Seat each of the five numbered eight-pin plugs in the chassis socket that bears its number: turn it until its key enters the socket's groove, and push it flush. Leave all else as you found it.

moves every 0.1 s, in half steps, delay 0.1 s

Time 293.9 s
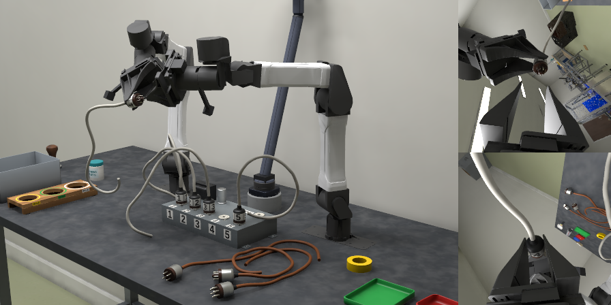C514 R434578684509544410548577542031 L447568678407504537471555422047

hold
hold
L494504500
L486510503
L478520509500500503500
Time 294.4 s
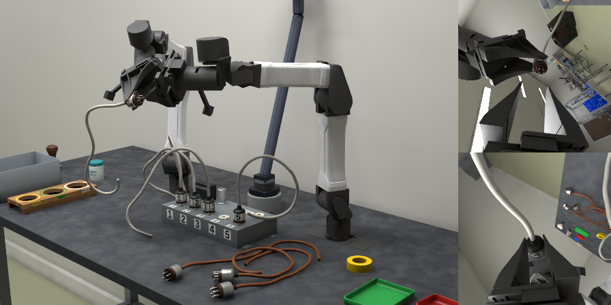C514 R434578684509544410548577542031 L446569678407503537471555422047

L469528520503500503500
L464528526
L461522523501500501500
L466514518
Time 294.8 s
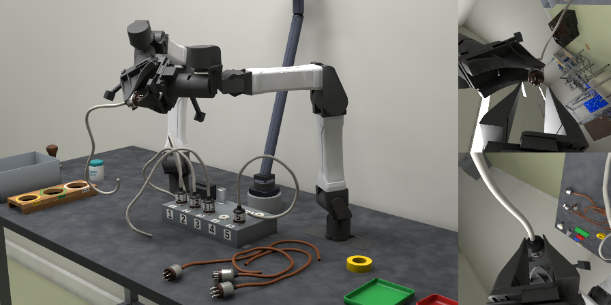C514 R434578684509544410548577542031 L440573682407502537470556423047

L478506512
L489500506
hold
hold
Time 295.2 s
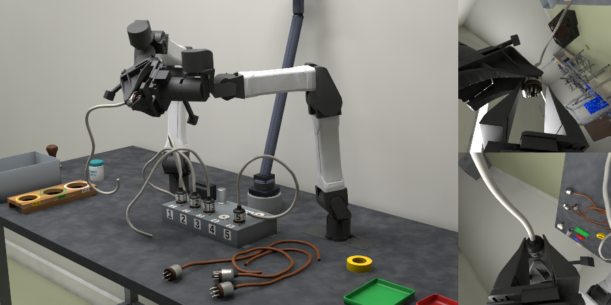C514 R434578684509544410548577542031 L437575684407501537470556423047

L499496501499500501460
L497498500499500501460
L496500499500500500468
hold
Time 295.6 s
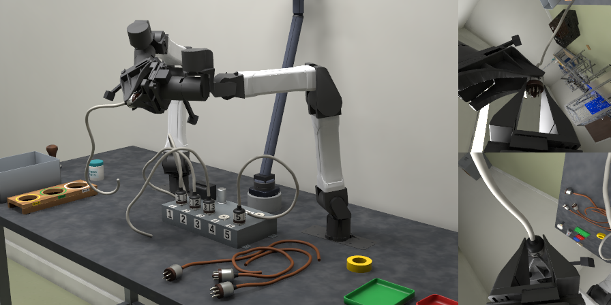C514 R434578684509544410548577542031 L437574684407501538469555423030

hold
hold
R501486499494498503519
hold
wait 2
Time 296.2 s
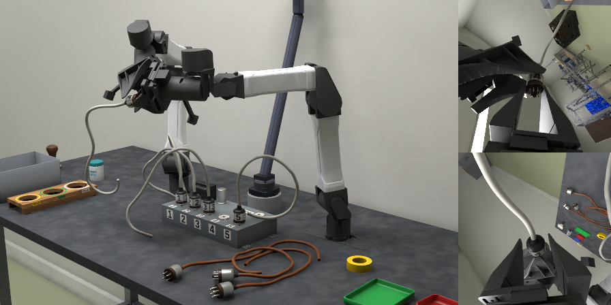C514 R434577684509543410547577542050 L437574684407501538469555423030

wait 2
R501488504496498504510
R500488508
R502488516499500501500
R500492525
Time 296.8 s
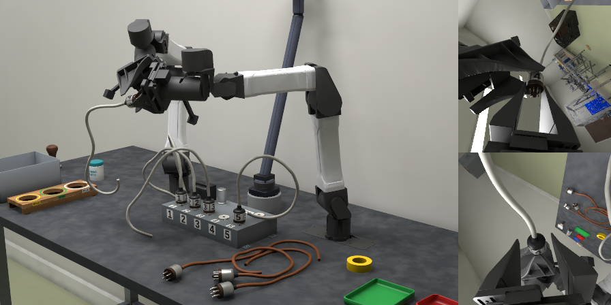C514 R434576685509542410546579541060 L437574684407501538469555423030

R498496540503508489500 L497500500503498500500
R500500555507518470500 L499500499504498499500
R505510555513528449500 L500498497507498496500
R511518538516536429500 L503492500510496496500
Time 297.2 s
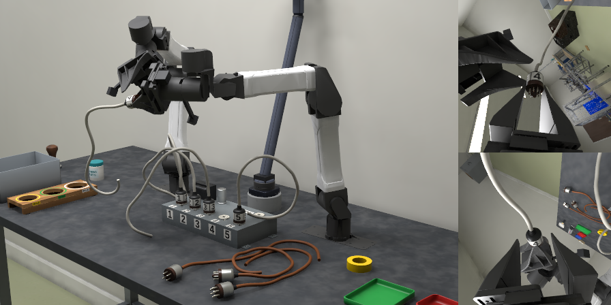C514 R434576692507543410555573540060 L437575684407502537471557423030

R516518521517542419500 L506486500514494494500
R517514514518544415500 L507482496515494495500
R520510511518546415500 L510476498515494495500
R521506510517546416500 L511470500515494495500
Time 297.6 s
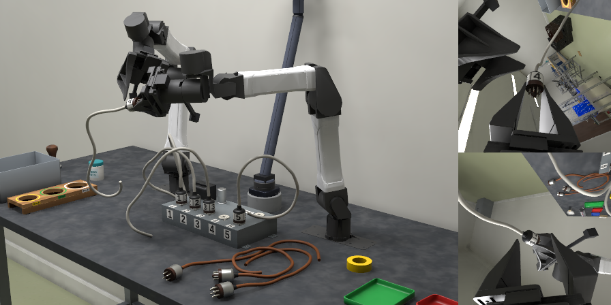C514 R437579698508550414592529525060 L437577683406506534478566428030

R523502505518546418500 L511468497517494497500
R521494501520548416500 L511468497517492497500
R520490497521548418500 L510470496516492498500
R518486495521550418500 L510472493516492498500
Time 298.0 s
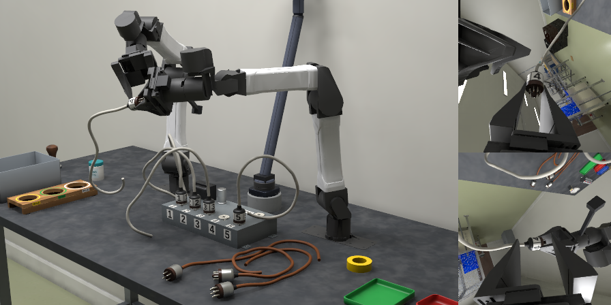C514 R441580699511555418595471493060 L438576683405510531486575435030

R514484491520550419500 L510474496517492497500
R511480488520550419500 L510472496517492497500
R505476486521552420500 L510472496516492498500
R500474483521552420500 L510472496514494500500
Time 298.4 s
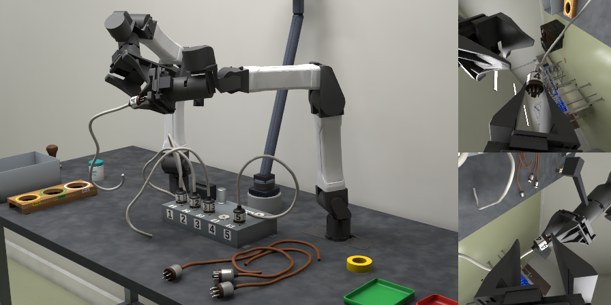C514 R444577697516559421557429459060 L440575682405513527495583444030

R495474482523552422500 L508474497511496500500
R490476479524554420500 L507476498507496501500
R484476479523552427500 L506476500504498504500
R481480482520548433500
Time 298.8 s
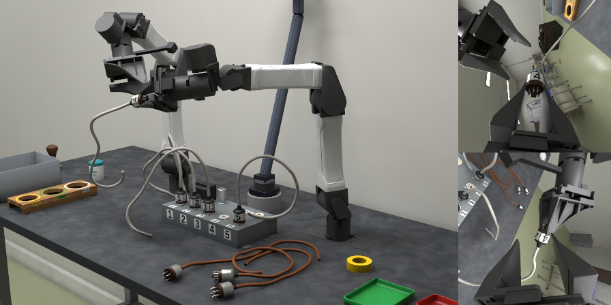C514 R444571694520561424495423437060 L441574681404515525501587451030

R484488482515536450487
R493502479509520470500
R498510482505508486500
hold
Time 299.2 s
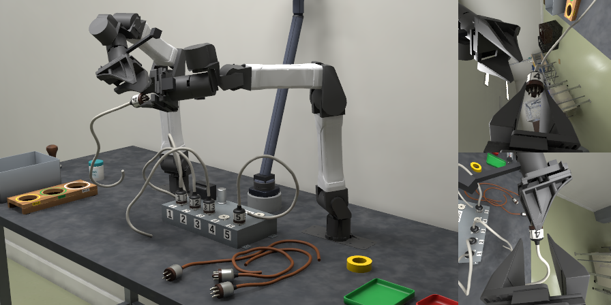C514 R441569690523562425454439436047 L441574681404515525501587451030

R501504496
hold
hold
hold
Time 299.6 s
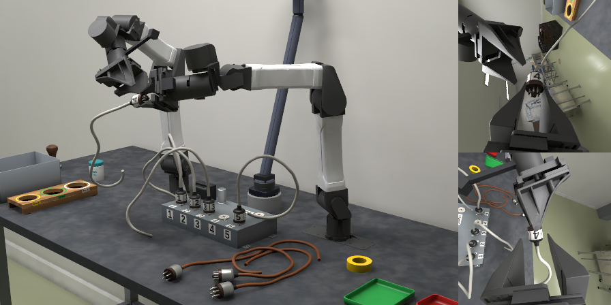C514 R441570689523562425452440436047 L441574681404515525501587451030

R501506493499500499497
R501512487499502499500
R502520480500504497500
R505522477497504497500
R508524477497504497500
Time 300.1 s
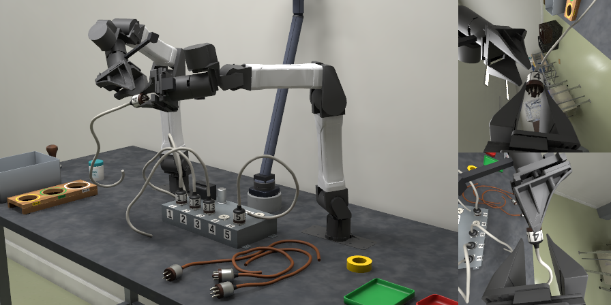C514 R441572686523562425450441436044 L441574681404515525501587451030

R508522480497504497500
R504516484
R503512491499502499487
R501506496
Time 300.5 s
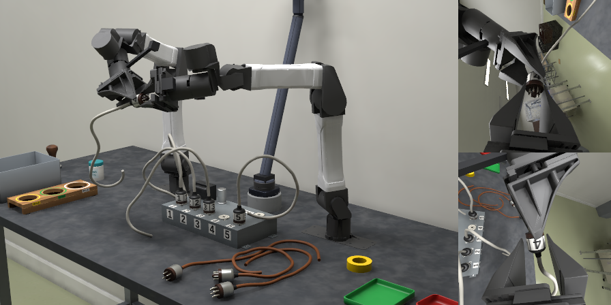C514 R442577682523560423448441439044 L441574681404515525501587451030

R501502499499500499500
R503502503496494496500 L503478500503504511500
R506502503491488489500 L501478501509508517500
R507500504484480482500 L501480501513516524500
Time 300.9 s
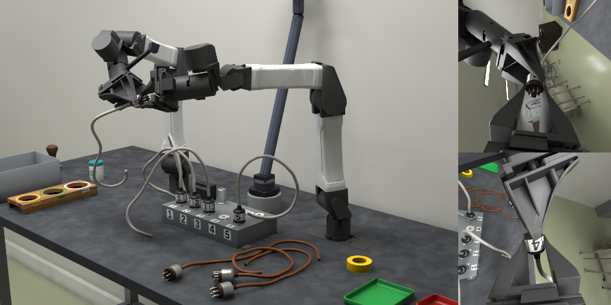C514 R441577682523558422447440440032 L441574681404515526501588452030

R509498503478472476500 L501478501517520528500
R509496506474470475500 L501478501520524531500
R509496506474470475500 L503478500520524528500
R509500506480476481500 L504482501517518522500
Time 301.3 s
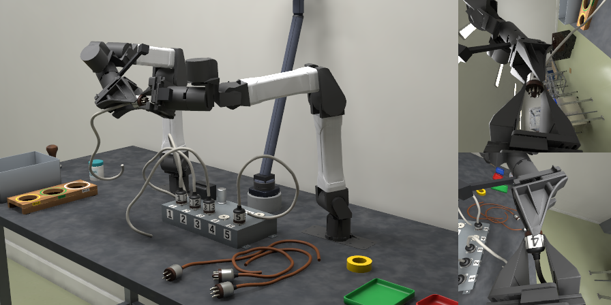C514 R442577682542543420446441440032 L440575681407499538483591462030

R507500504486482489490 L506482500512512517500
R506500506491488494490
R507500504494492497490
hold
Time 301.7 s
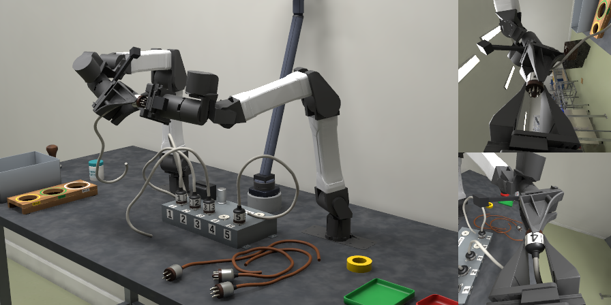C514 R442577682553532421446441440031 L440575681412488545472591470030

hold
R506498506
hold
hold
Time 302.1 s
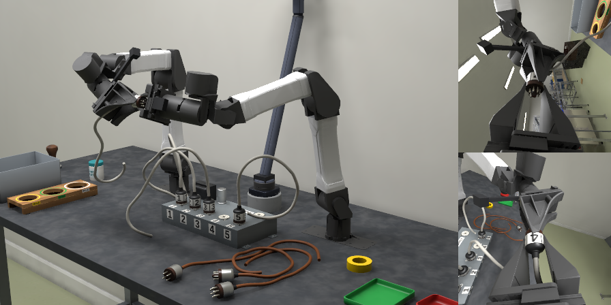C514 R442577682553532421446441440031 L440575681412488545472591470030

hold
hold
hold
hold
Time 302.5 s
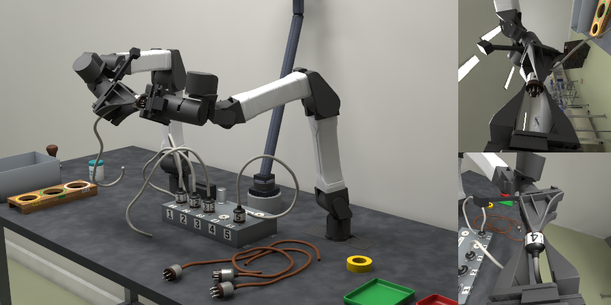C514 R442577682553532421446441440031 L440575681412488545472591470030

hold
hold
hold
hold
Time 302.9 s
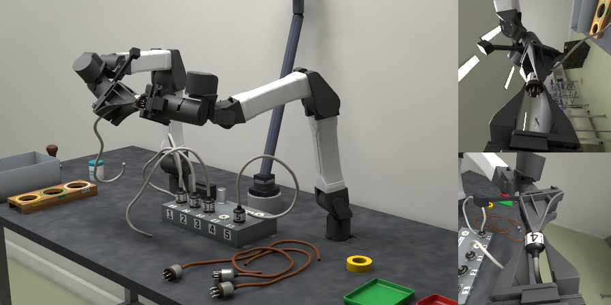C514 R442577682553532421446441440031 L440575681412488545472591470030

hold
hold
L507480498506502506510
L507480498506502506508
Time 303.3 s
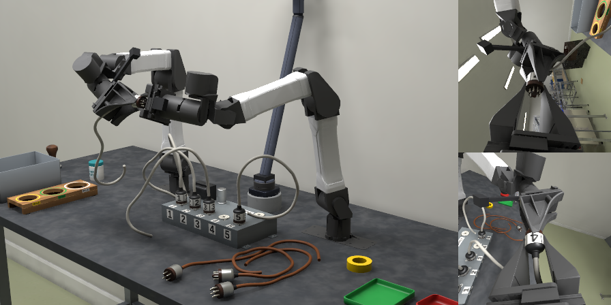C514 R442577682553532421446441440031 L440575681412488545472591470030

hold
hold
L506490500500502503500
hold
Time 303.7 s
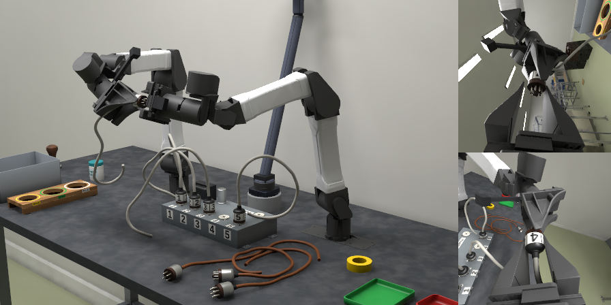C514 R442577682554531422447441440031 L440574681412486545471592473038

R503502503
R500504506 L507490498
R494504509499496501500 L510494496499500501500
R483506514 L514498491
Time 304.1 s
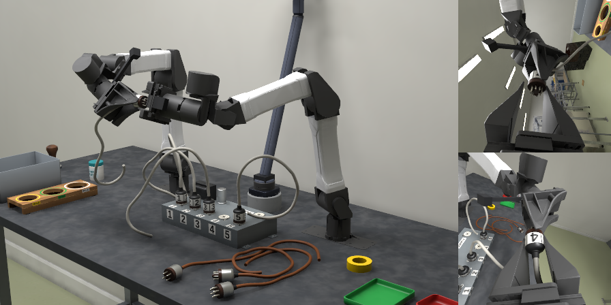C514 R443577683555530422447440439031 L441574681412486546471592473038

R480510514503500508500 L522502483497496500500
R489522503505500530500 L533506465500492494500
R505534486507494554500 L539506446503488489500
R525542466506490575500 L536504429508482483500
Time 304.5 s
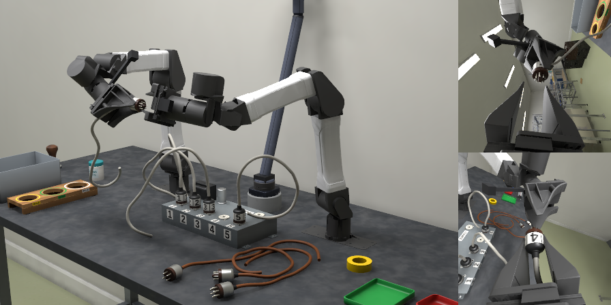C514 R440580685553537424453438437031 L444575677411488544474592471038

R544544454507484585500 L533498423512480479500
R552540455507480590500 L533496423517478477500
R545534465506478589500 L537490424517476480500
R538528475504476590500 L544488423517474480500
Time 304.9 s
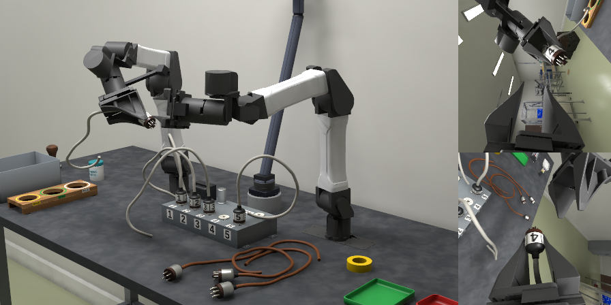C514 R447590677532565431497428431031 L451576662405498531490597476038

R536522482506474589500 L550488426517474480500
R539518491510472590500 L555490426519474480500
R548524496513472585500 L561490431521474481500
R561542503520474569500 L564490440522474483500
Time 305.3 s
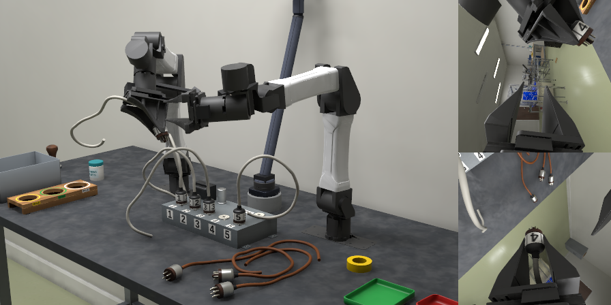C514 R455596673498579439550448431031 L460575647401510514508599489038

R572562509525480552500 L568490449522474483500
R577580510526488528500 L574490452525472483500
R577592516526498511500 L578492456525472483500
R575602526525502502500 L581494462527470484500
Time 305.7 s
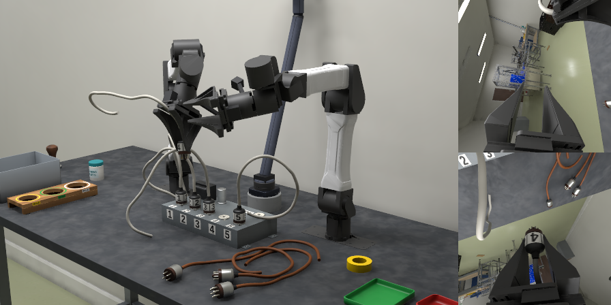C514 R469608674476584450573482434031 L473575636402522498522597507038

R566606533525506502500 L579494470527470484500
R560610544527506504500 L575492478527472487500
R552604550523506505500 L563492486521478490500
R542588552516506507500 L545494494515484493500
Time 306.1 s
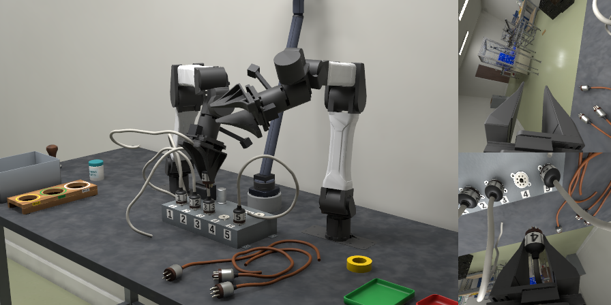C514 R483629681474591468572495430031 L488574629407534484529591530038

R533570546510504507500 L528496497510490496500
R523544534 L516496498
R513520521
R504502510497500500500
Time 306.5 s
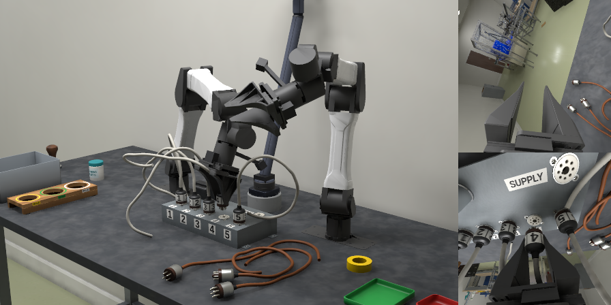C514 R491645690471593477570504429031 L495574628410540480529587540038

R500496503
hold
hold
hold
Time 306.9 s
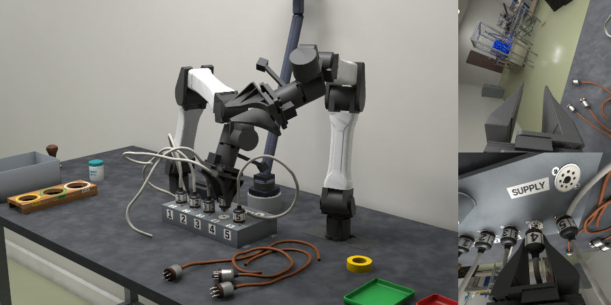C514 R492646691471593477570504429031 L495574628410540480529587540038

hold
R497496500
R496500496497500500500
R498502493494498500500
R497502492
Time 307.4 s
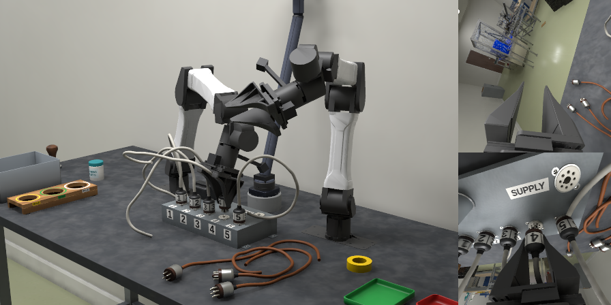C514 R492647691471593476570503429031 L495574628410540480529587540038

R494500492494498500500
R494496492
hold
hold
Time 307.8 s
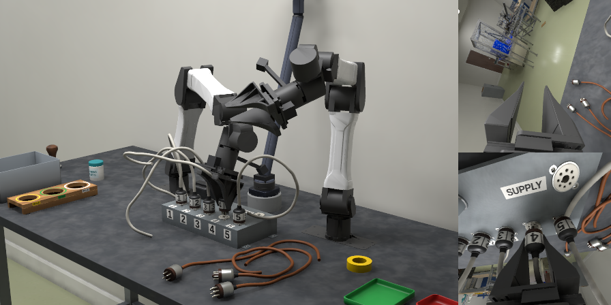C514 R491648689472593474571501429031 L495574628410540480529587540038

hold
R494498497
R494502497
R496502499
R496504499
R494510503503496503500
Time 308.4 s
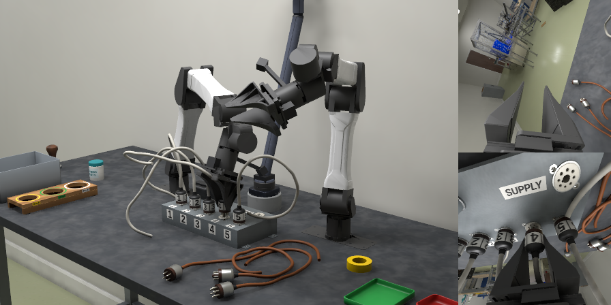C514 R492649689472592474571501429031 L495574628410540480529587540038

R494520509507492504500
R490530513510498504500
R492536520513506504500
R493540521514510505500
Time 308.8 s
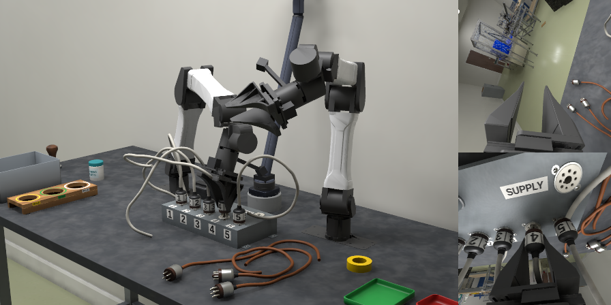C514 R491649689473593473573502431031 L495574628410540480529587540038

R492542523516512507500
R489544520517504505500
R489544520517496505500
hold
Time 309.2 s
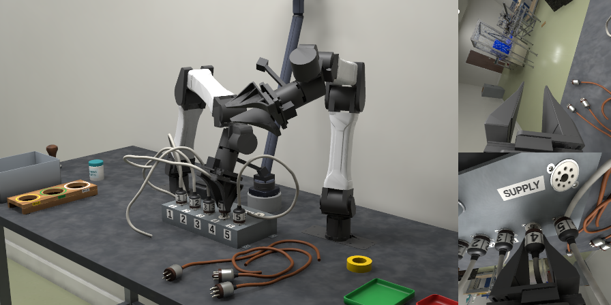C514 R491649689472593475569501427031 L495574628410540480529587540038

hold
hold
R492538517514492505500
R492534511511486505500
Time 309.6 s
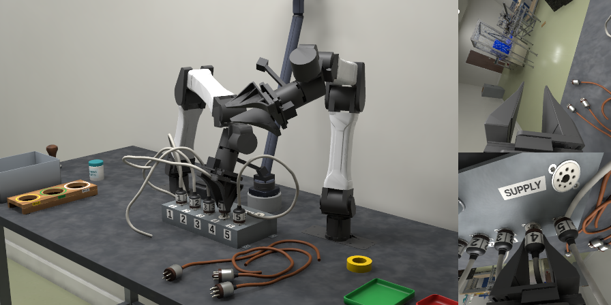C514 R492649689472593474570501429031 L495574628410540480529587540038

R496534513511486505500
R500534517513490504500
R500526517511502503500
R498526520510514501500
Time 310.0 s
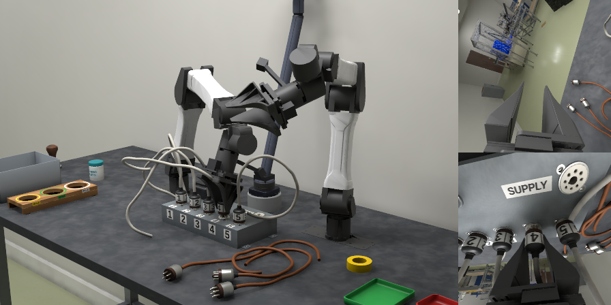C514 R491650689473592473575503434031 L495574628410540480529587540038

R496524521510522501500
R495524520511522503500
R493524519
R495524517510508501500
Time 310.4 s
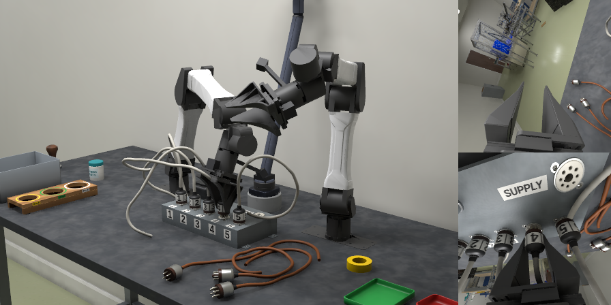C514 R491650689471592475569502428031 L495574628410540480529587540038

R496528518513500501500
R498534523514498503500
R496534524514500503500
hold
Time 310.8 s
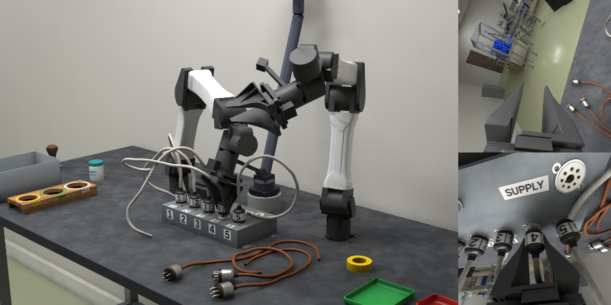C514 R491650689471592475572503430031 L495574628410540480529587540038

hold
hold
hold
R493550530518502504500
R492566540524502504500
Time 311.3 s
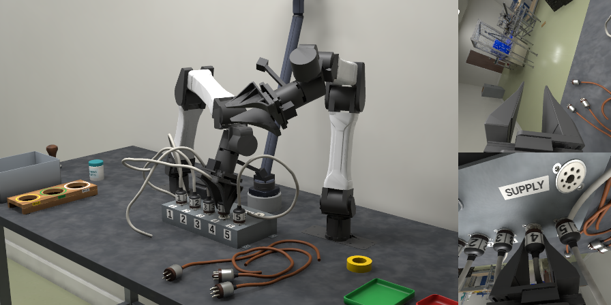C514 R491650689471592474572503430031 L495574628410540480529587540038

R487584551533504507500
R486602567540504508500
R483622581548504511500
R480638595555504512500
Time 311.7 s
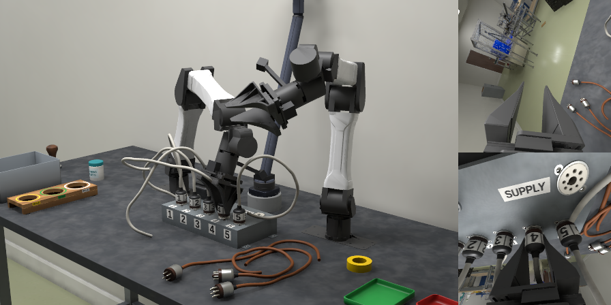C514 R491652690472592474572503431031 L495574628410540480529587540038

R473648602561506515500
R472656609564506517500
R474650611567506517500
R474640608568506516500
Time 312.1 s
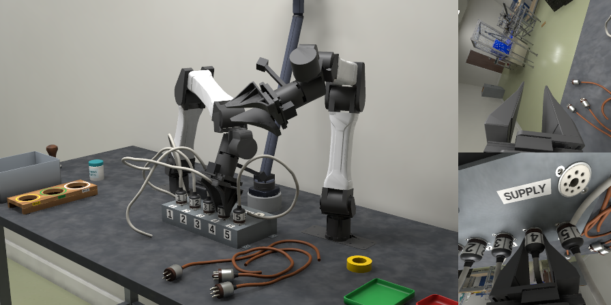C514 R492655691471593476572505431031 L495574628410540480529587540038

R478640609570506512500
R481642609565506507500
R481642609561506506500
R479644611560506507500
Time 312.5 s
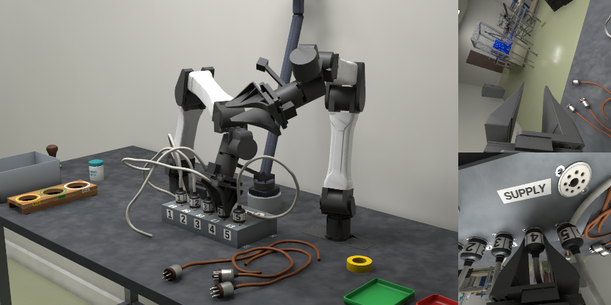C514 R491655690471593477572505431031 L495574628410540480529587540038

R478648615565506513500
hold
R480612581553506512500
R489570545531506508500
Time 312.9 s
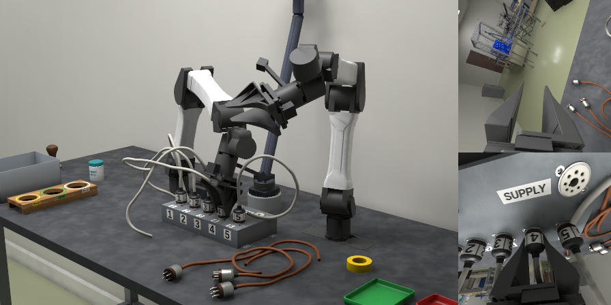C514 R491655691472593476572504431031 L495574628410540480529587540038

R496528518513504504500
R494496497499506501500
R498458482486506497500
R499428469476506496500
R501424467473504496500
R501424467
R499424466473506496500
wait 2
R497460480486506497510
